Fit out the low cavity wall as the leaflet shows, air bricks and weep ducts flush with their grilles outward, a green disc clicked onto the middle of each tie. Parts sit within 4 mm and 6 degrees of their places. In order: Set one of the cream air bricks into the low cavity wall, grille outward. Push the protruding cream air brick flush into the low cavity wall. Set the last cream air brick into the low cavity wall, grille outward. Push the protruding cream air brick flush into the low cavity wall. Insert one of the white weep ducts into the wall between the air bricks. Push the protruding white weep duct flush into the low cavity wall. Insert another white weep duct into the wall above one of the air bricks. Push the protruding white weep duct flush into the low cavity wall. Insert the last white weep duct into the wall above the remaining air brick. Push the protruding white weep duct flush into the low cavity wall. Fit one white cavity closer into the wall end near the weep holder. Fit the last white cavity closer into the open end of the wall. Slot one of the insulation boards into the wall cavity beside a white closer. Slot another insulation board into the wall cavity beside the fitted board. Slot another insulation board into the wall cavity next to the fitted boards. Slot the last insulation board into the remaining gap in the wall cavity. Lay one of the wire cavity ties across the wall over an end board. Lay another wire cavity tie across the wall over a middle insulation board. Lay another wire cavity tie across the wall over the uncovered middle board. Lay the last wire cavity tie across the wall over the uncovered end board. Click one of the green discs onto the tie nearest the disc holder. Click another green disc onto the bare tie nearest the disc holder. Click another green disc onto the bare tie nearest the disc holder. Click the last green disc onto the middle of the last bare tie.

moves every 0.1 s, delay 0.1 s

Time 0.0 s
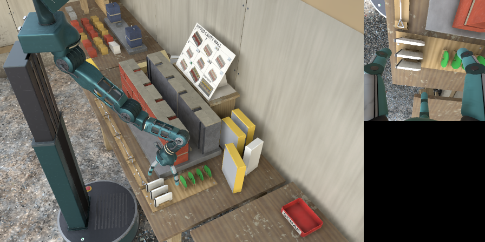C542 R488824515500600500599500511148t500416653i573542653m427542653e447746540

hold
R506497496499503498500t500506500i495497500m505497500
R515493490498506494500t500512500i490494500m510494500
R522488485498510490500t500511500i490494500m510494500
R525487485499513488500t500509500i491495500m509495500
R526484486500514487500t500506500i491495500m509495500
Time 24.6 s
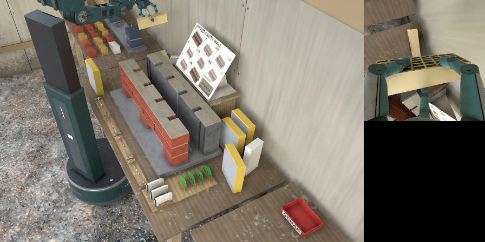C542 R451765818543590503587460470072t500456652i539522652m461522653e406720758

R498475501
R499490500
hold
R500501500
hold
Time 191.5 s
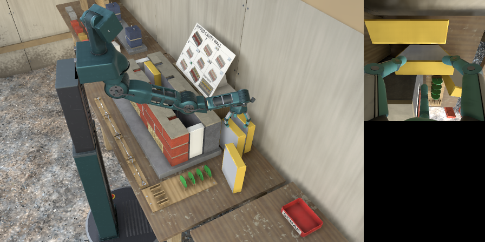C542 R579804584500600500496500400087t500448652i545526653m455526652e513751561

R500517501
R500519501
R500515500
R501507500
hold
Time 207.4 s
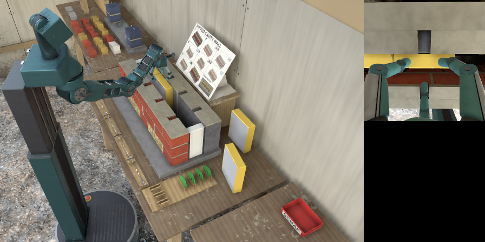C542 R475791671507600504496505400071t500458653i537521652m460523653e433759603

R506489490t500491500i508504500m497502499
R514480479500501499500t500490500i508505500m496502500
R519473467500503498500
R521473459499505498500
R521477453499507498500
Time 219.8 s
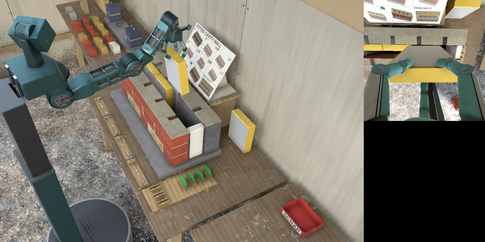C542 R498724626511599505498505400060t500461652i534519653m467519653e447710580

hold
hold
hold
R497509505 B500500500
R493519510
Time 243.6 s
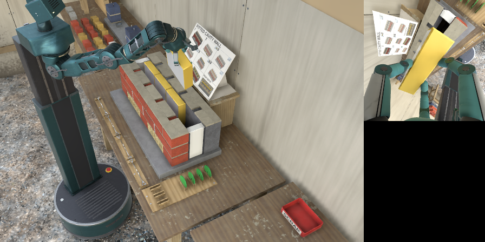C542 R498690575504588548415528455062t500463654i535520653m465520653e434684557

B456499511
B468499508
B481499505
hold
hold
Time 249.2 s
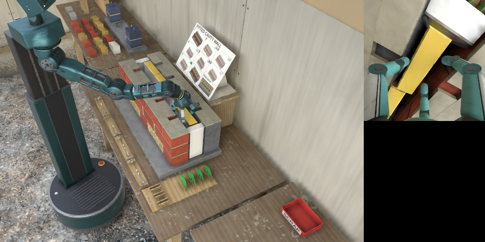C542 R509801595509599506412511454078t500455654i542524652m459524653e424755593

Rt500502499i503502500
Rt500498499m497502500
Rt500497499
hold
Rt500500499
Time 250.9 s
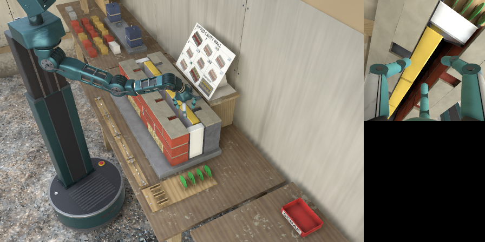C542 R511791595509599506412511454077t500458652i543525653m457525653e426750593

R475483465t500512500i490494500m510494500
R472485458499501500500t500505500i489494500m511494500
R470488455t500505500i489494500m511493500
R468491456499501499500t500505499i495497499m506497498
R465494458499501499500t500518494i483490493m518490492
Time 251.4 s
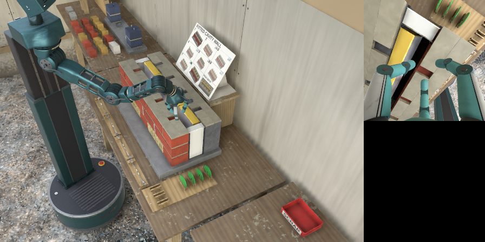C542 R497783576511599505412512455046t500470652i528516653m472516653e419760581

R462498461499502499500t500501500i497498500m502499500
R458504465499502499500t500506498i489494497m511494497
R456510469499501499500t500492503i505503503m494503503
R457518473
R459527477499500501500
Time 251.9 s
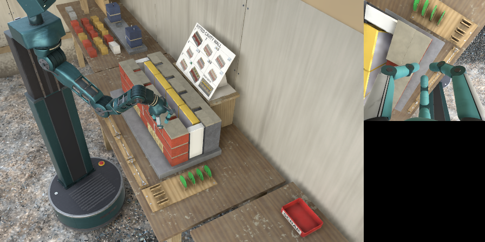C542 R479784558514599503411514457026t500478650i518511650m482510650e408770573

R463535482499500502500
R467541485499500503500
R471545487500500503500
R474548489500499504500
R476549491499499504500
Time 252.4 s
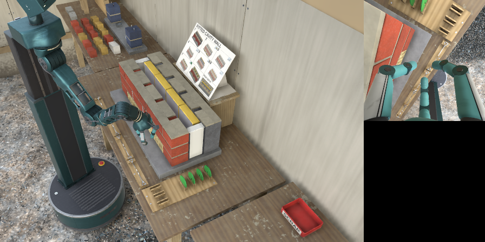C542 R460802549511599502411511457039t500472652i524514652m476514652e393783572

R479550492499499504500
R481551493499499505500
R483552494500499505500
R486553495499499503500
R489551496499499502500
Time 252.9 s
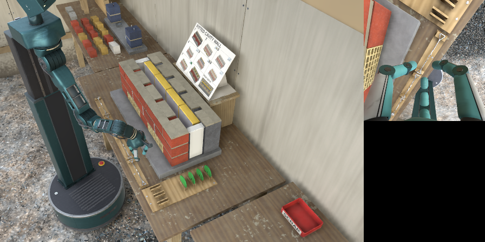C542 R449829544503600501411503455039t500472652i524514652m476514652e382791576

R493545498499499502500
R496535499
R498521500
hold
hold
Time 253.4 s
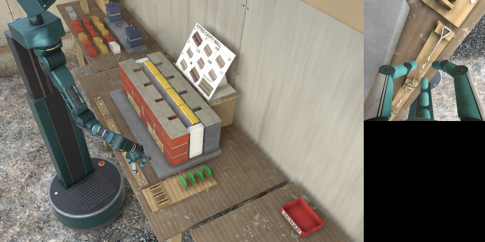C542 R445850543500600500411500454039t500472652i524514652m475514652e379793578

hold
R500500500
R500502500500500501500
R501511500
R501519499
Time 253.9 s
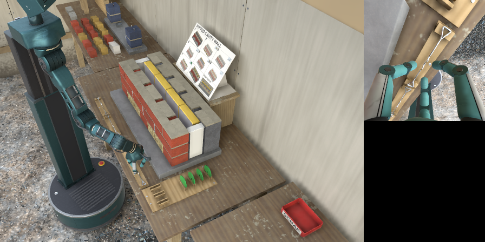C542 R445850543500600500411500454039t500472652i524514652m475514652e379793577

R500521500500499500500
R500516500
R500509500
hold
hold
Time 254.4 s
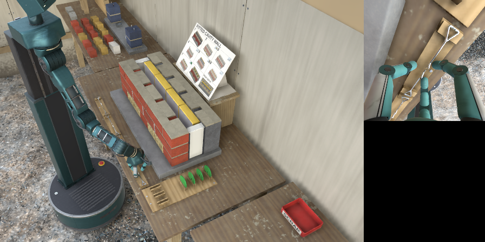C542 R445858543500600500412500453039t500472652i524514652m475514652e380793577

R500500500
Rt500510500i491495500m509495500
Rt500516500i489494500m510494500
Rt500517499m509495500
Rt500514498
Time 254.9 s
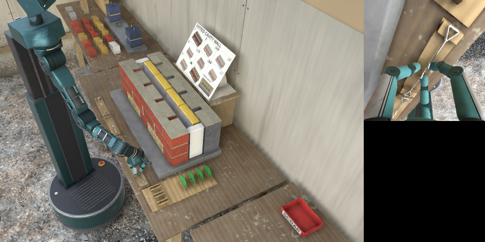C542 R445858543500600500412500453016t500487652i516509653m484509652e380793577

hold
Rt500508497m502499500
Rt500511495i498499500m503498500
Rt500514493i497498499m505497500
Rt500516491i496498499m506497499
Rt500517490i495497498m507496498
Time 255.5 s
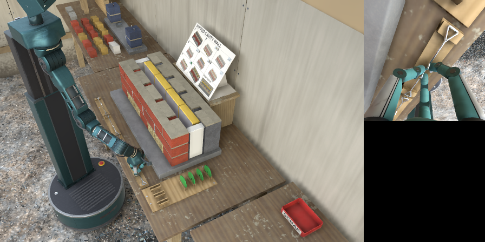C542 R445858543500600500412500453011t500493652i515509653m485509654e380793577

Rt500518489i494496497m507496496
hold
hold
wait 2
R500501500
hold
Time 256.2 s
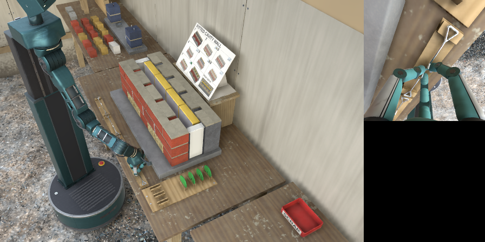C542 R445858543500600500412500453010t500493652i515509653m485508653e380793577

hold
R500489500
R500476501
R503466503
R505464506
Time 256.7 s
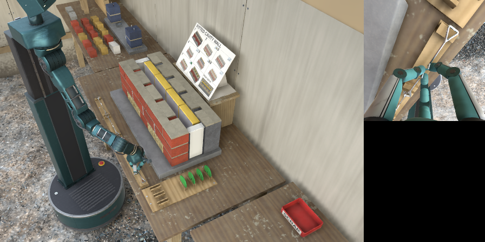C542 R446852543500600500412500453010t500494652i515509653m485508653e379793577

R508463508
R509467509
R506480506
R502493503
hold
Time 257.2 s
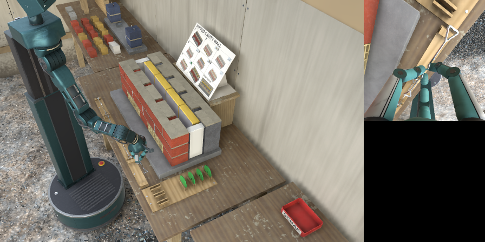C542 R449837547500600500412500453010t500494652i515509653m485508653e382792578

hold
R505484505501500499500
R511467511
R515454517500500499500
R516452520500500499500
R518450522501500498500
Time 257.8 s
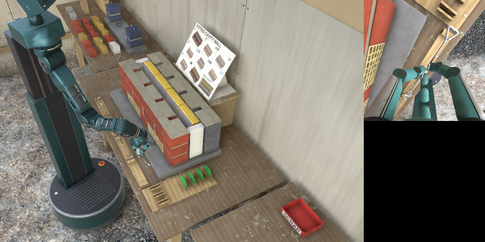C542 R452826551501600501412501453010t500494652i515509653m485508653e385790578

R518451525502499498500
R518453529501499498500
R519455532501500498500
R520458535501500498500
R520461538501499498500
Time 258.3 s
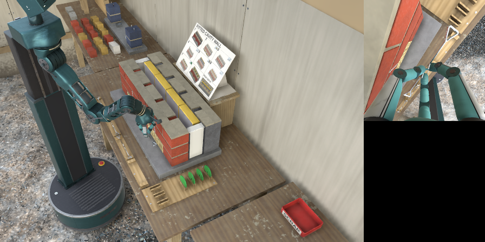C542 R462801565505600502412505452010t500494652i515509653m485508653e396784579

R521465541501495498500
R520468543501490497500
R520471545500486497500
R520473547500484498500
R520476549499483498500
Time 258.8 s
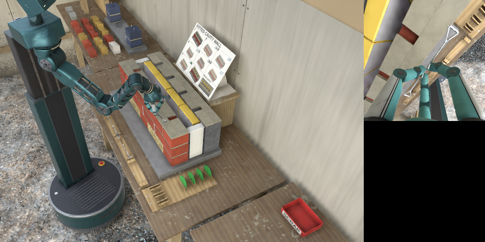C542 R473782589509600504421509440010t500494652i515509653m485508653e412773589

R520478550499482498500
R520482550499481498500
R519484550499480499500
R517486550498480499500
R515487550498480499500
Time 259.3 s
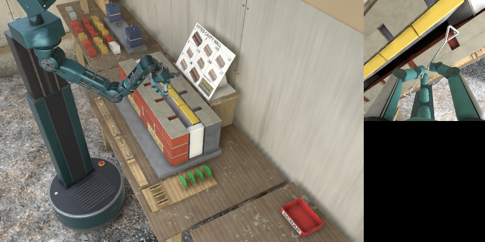C542 R483772615510599504446509416010t500494652i515509653m485508653e422760602

R512489550498480499500
R510490552498480500500
R506492554498480500500
R503494555498480500500
R498497556498480501500
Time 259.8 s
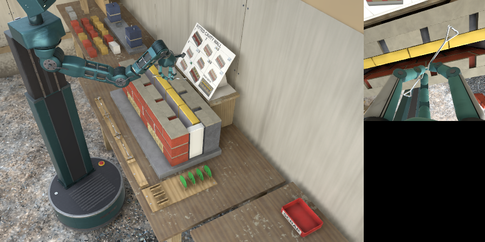C542 R488767640508600503476505403010t500494652i515509653m485508653e426750614

R493500556498481501500
R487503556499482501500
R482506554499483502500
R476509551499485502500
R472512549499486502500
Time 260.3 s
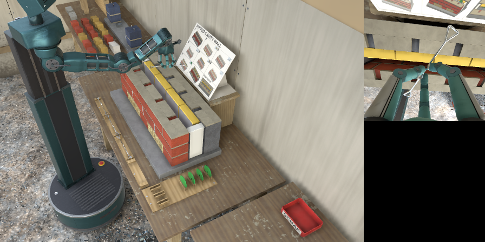C542 R483768669505600502509502400010t500494652i515509653m485508653e426739631

R468515545499487502500
R465517543499488502500
R463520540499489501500
R463523538500489501500
R465527536500490502500
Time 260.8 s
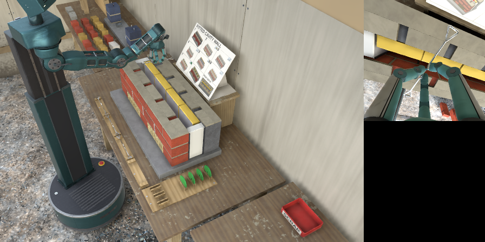C542 R464777694502600500534500406010t500494652i515509653m485508653e416746647

R469531533500491502500
R478533523500493501500
R487531513500495500500
R494519505500497500500
R498507501
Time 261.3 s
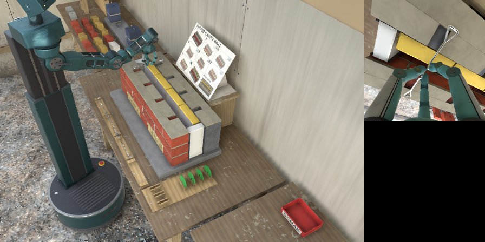C542 R453791706500600500545500411010t500494652i515509653m485508653e410751652

hold
hold
hold
hold
R500503500
R499507500501500499500
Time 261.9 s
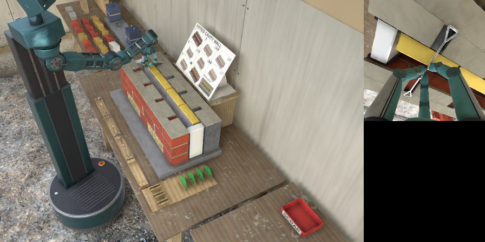C542 R452794707500600500546500411010t500494652i515509653m485508653e410752652

R499510500
R499509500
hold
hold
hold
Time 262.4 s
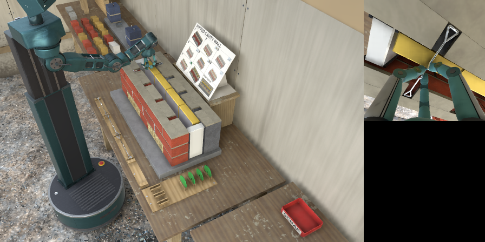C542 R452797707501600501546500411010t500494652i515509653m485508653e409754651

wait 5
Rt500485500i511506499m489506499
Rt500489497i509505498m491505498
Rt500489497i509505498m491505498
Rt500493500i506503500m494504500
Rt500498503i502501501m498501501
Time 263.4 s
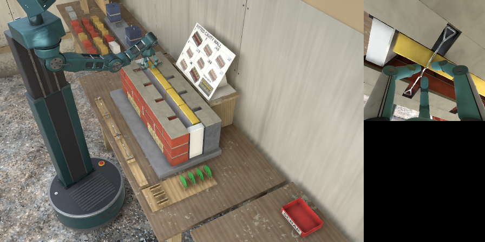C542 R452797707501600501546500411031t500482649i523514651m477513651e409754651

Rt500501504i500500502
Rm501499501
hold
Rt500501500
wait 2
R499484500t500490500
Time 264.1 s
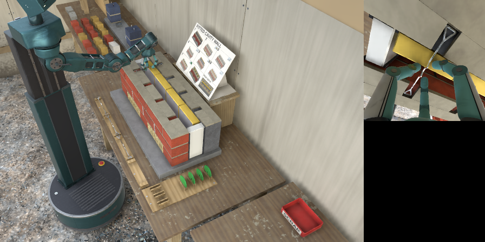C542 R452797707501600501546500411033t500482653i524514653m476514653e409754651

R496469500
R481466502501500500500
R462475503502500500500
R449484504505500501500
R445490503507501502500
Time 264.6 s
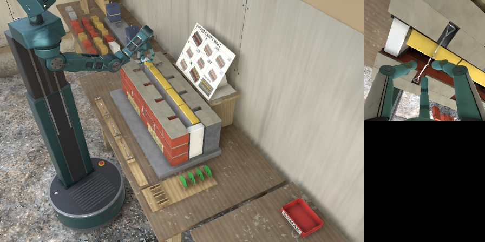C542 R444785708501600503546502411039t500472653i524514653m476514653e406757653

R444494502509501502500
R444496502511501502500
R445498501511499502500
R444500499511497502500
R444504496510495502500
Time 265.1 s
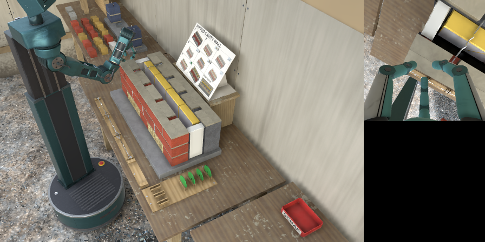C542 R413781709499598521546519413039t500472653i524514653m476514653e389778648

R446509492508494501500
R453519487505492499500
R460531483503491498500
R468540481499490498500
R475545481496489497500
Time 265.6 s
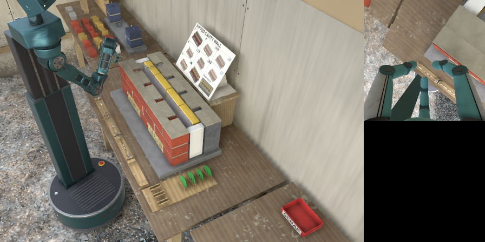C542 R388791703497595531557528423039t500472653i524514653m476514653e373793637

R480548482494489497500
R483549482492489496500
R485549481490489496500
R486550481489489497500
R487551482488490498500
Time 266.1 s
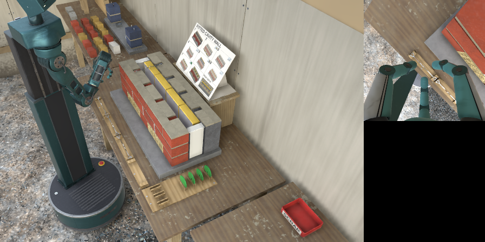C542 R379814694498598520571515432039t500472653i524514653m476514653e363799627

R488550483489490498500
R489550483491491498500
R489549484493493498500
R492543488496495499500
R495533493498496500500
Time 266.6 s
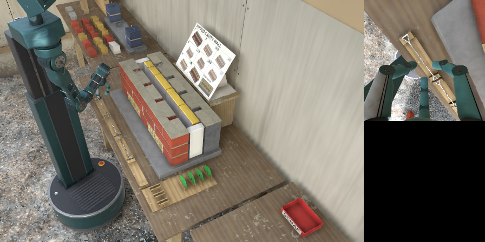C542 R373843684500600501583500444039t500472653i524514653m476514653e355802617

R498519496
hold
hold
hold
R500510501
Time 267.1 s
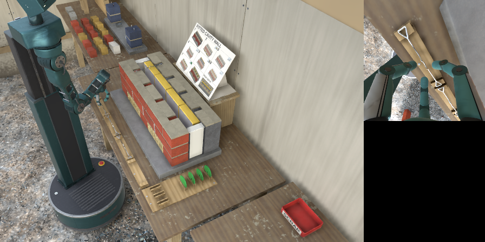C542 R372849682500600500584500446039t500472653i524514653m476514653e354803616

R501521501
R501523501
R501517501
R500509500
hold
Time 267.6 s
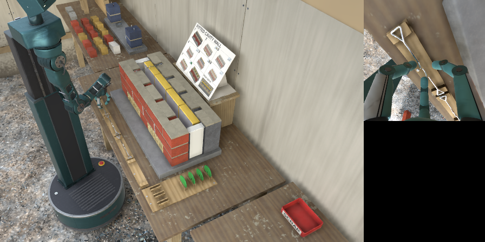C542 R372857683500600500584500446039t500472653i524514653m476514653e354803616

hold
hold
Rt500512500i491495501m510494500
Ri489494501
Ri488493499
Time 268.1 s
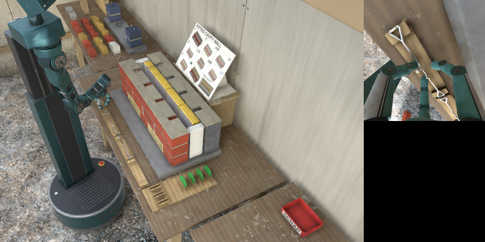C542 R372858683500600500584500446024t500481653i518511654m482510653e354803616

Ri486492496
Ri489494496
hold
Ri491495496
Rt500501499i488493494m502499499
Rt500502499i485491491m503498499
Rt500503498i483490488
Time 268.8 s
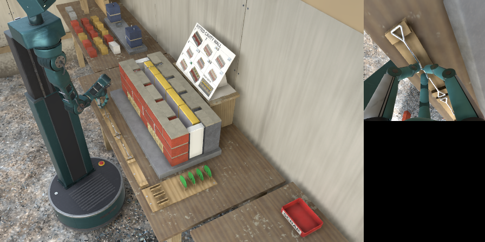C542 R372858683500600500584500446011t500483653i507504652m485508653e354803616

Ri482489487m504498498
Rt500504498m505497497
R500498500
R500488500
R500477500
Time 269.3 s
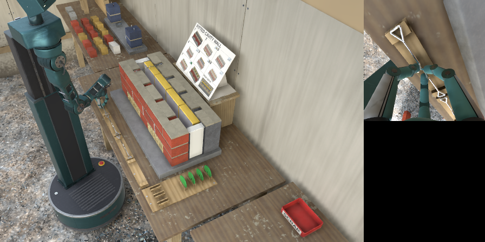C542 R372858683500600500584500446010t500483652i506504651m486508652e354803616

R500468501500504499500
R500463501500509499500
R500462502500511499500
R500466502500511500500
R500479502500508500500
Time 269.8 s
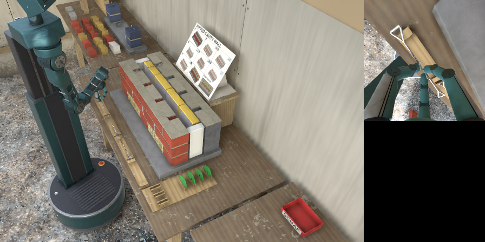C542 R372840683501600500577499436010t500483652i506504651m486508652e355802617

hold
hold
hold
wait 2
R501500500
hold
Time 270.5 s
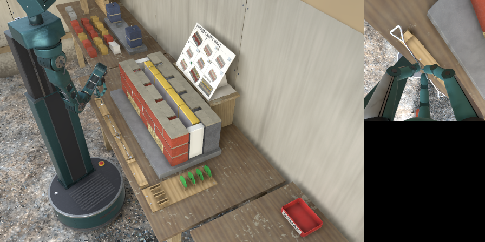C542 R372837684501600500574499432010t500483652i506504651m486508652e355802617

hold
hold
R500484503501506500500
R501467507501512499500
R503455512502516499500
R505452515503518499500
